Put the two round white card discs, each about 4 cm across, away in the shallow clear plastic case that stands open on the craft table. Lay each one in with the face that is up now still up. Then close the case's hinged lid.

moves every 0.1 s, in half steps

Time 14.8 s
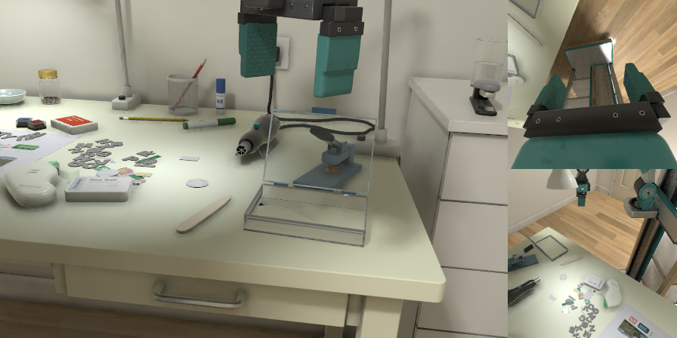C521 R510524365500600500560500420094e464419333

hold
R498504509
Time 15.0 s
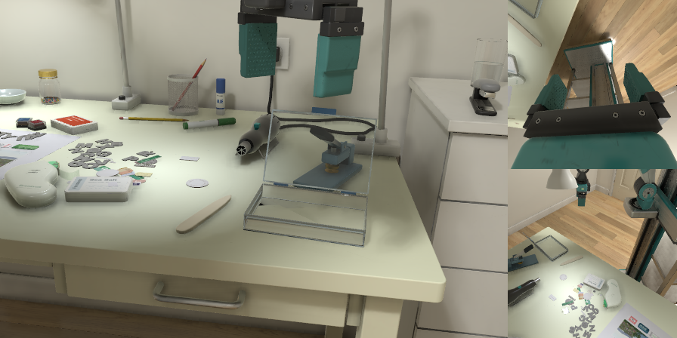C521 R510524365500600500560500420094e464419333

R493512522500498500493
R484524543
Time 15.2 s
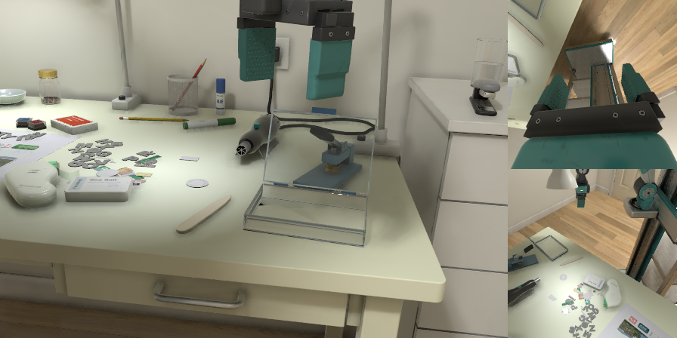C521 R509526368500600500561500421087e465420334

R476536566500496500495
R469544582500494500500
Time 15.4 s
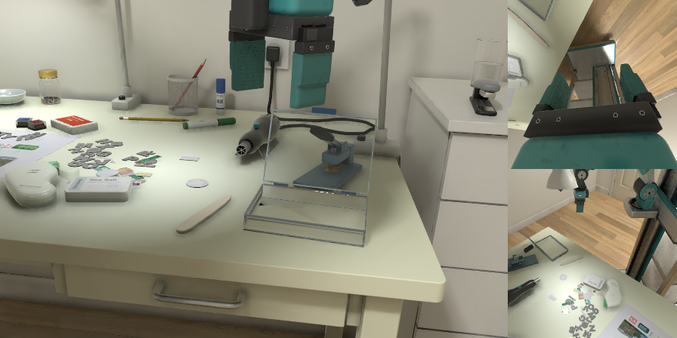C521 R505531376500600500562500422082e466422339

R469546587500496500495
R470546586500496500500
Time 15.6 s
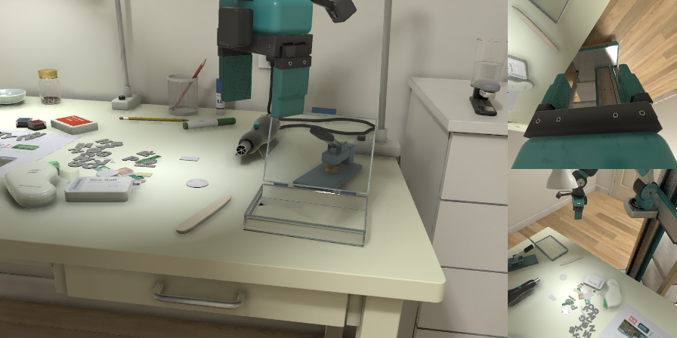C521 R502535385500600499563499423077e468425346

R469548590502494500495
R467548589502494500500
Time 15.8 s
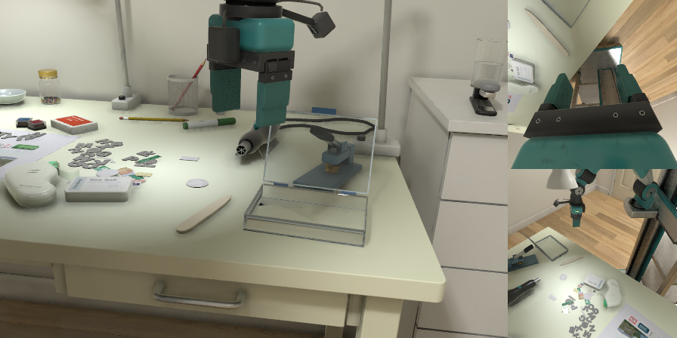C521 R498541395500600500565499424072e469430354

R467548589500496500495
R469548588500496500500
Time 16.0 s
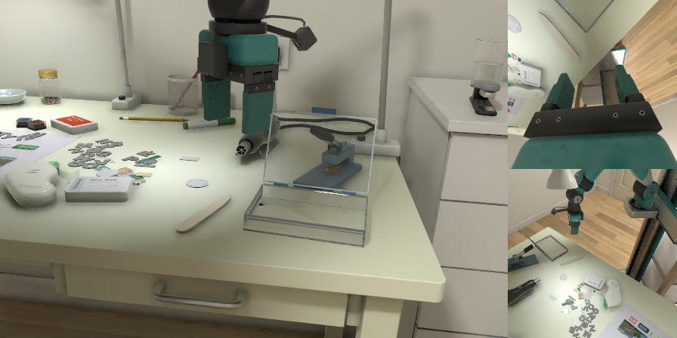C521 R495546405500600499566499425067e468435362

R469548590502494500494
R469546588502494500500
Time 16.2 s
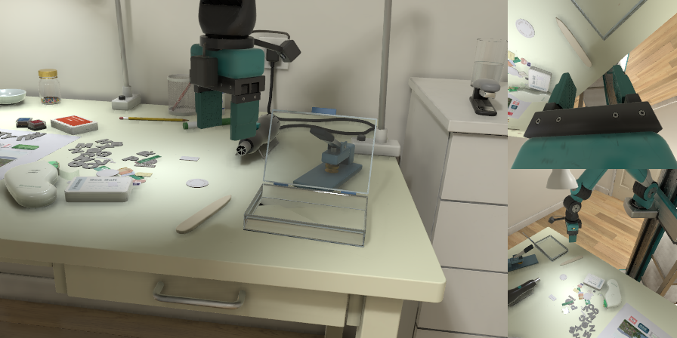C521 R491552415501600499568499427061e467441369

R469546587500494502495
R469548588500494502500
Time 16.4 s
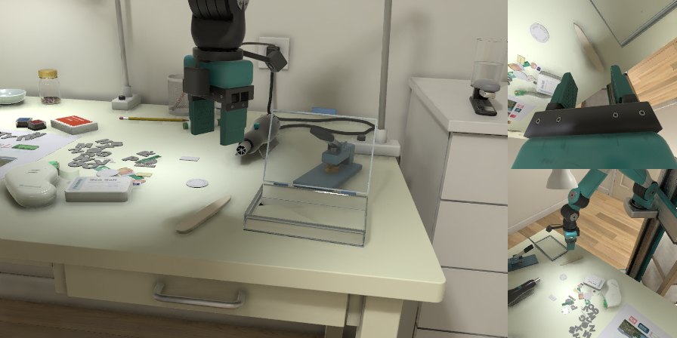C521 R488557425500600499570500428056e466447376

R471548588502494500495
R469548588502496500500
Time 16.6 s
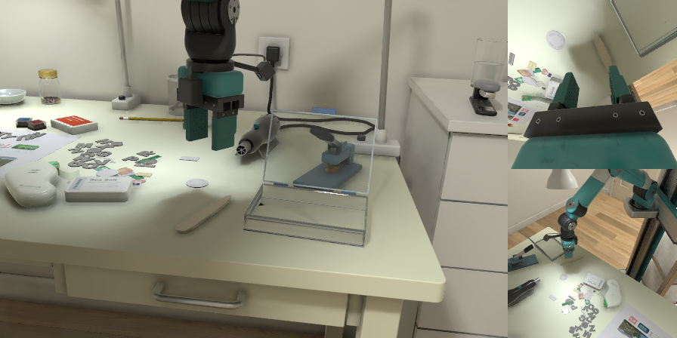C521 R484562435500600499571500430051e465455382

R469548588500496500497
R474558577500496500500
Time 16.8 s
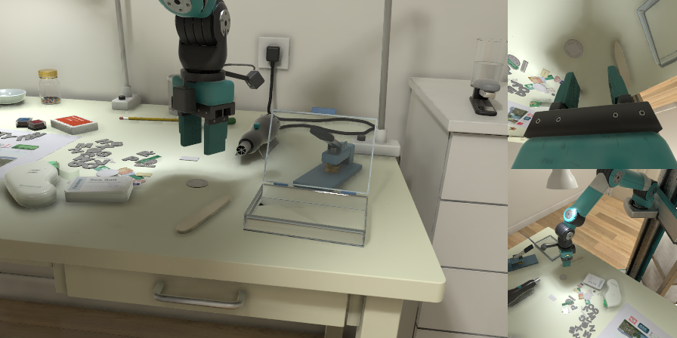C521 R481568444500600499572499431048e462464388

R479570561502496500500
R488568540
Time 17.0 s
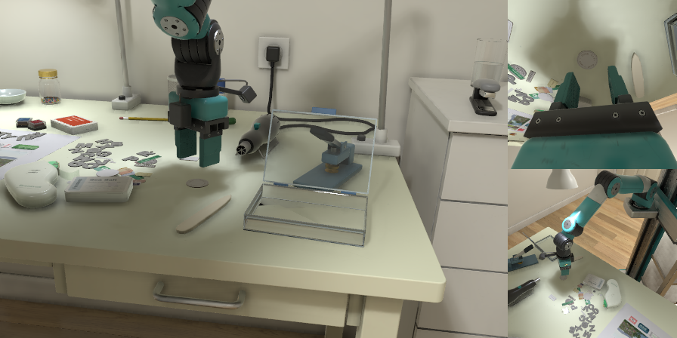C521 R478576450500600499573499432048e461474392

R496548517
R499528504
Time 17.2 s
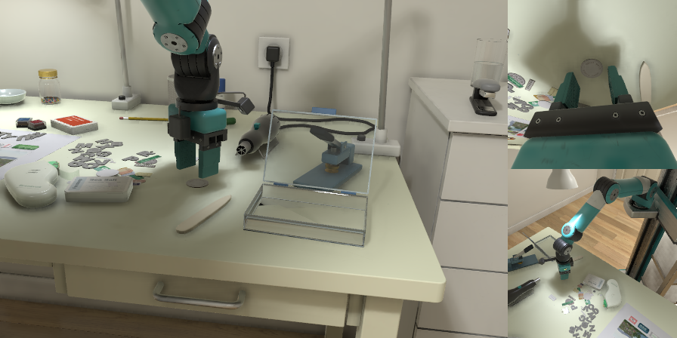C521 R478581451500600500573500432048e461480394

R500510500
hold
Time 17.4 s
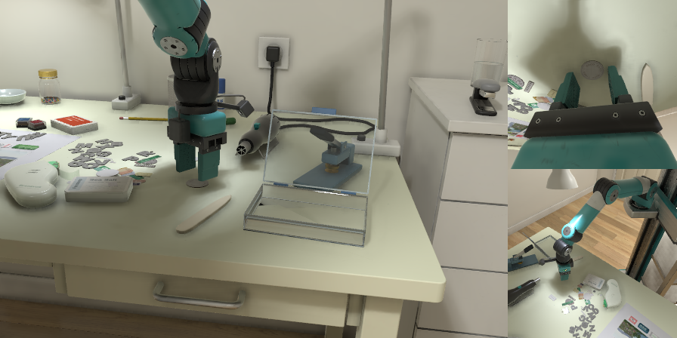C521 R478581451500600500573500432048e461481394

hold
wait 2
R500512500
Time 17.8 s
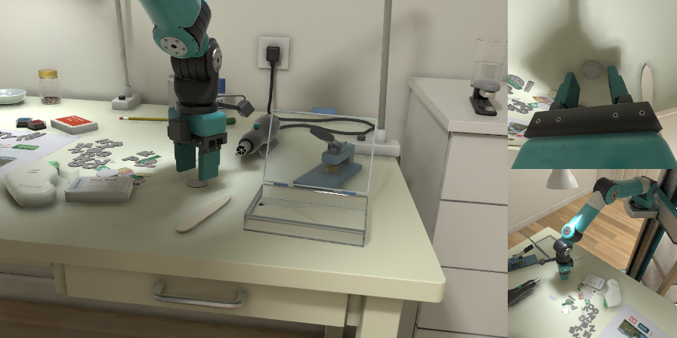C521 R478581451500600500573500432048e461481394

R500522502
R500524502
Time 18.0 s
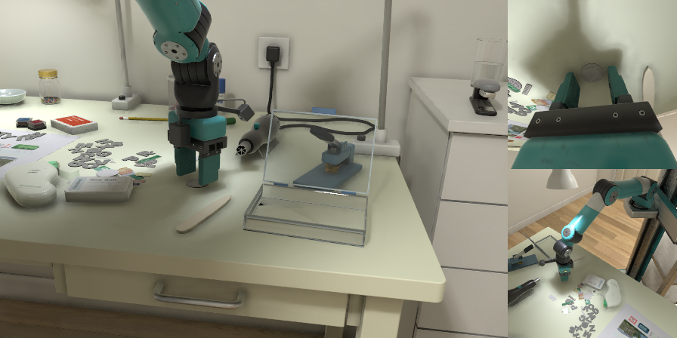C521 R478584451500600500573500432048e461483395

R500520500
R500512500
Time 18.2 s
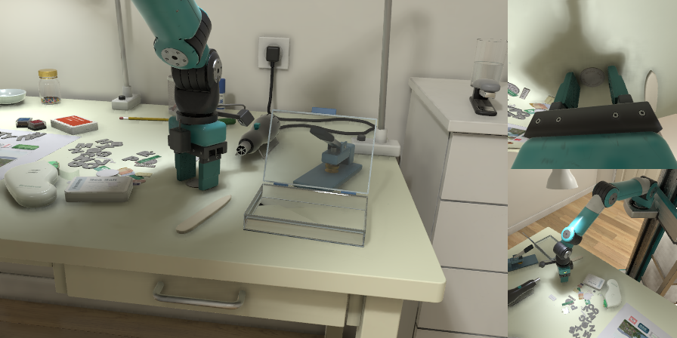C521 R478586451500600500573500432048e461485395

hold
hold
R500504500500500500497
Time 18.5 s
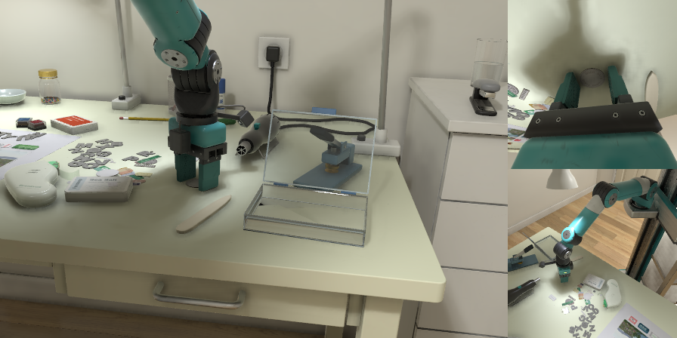C521 R478586451500600500573500432048e461485395

R500504500500500500496
hold
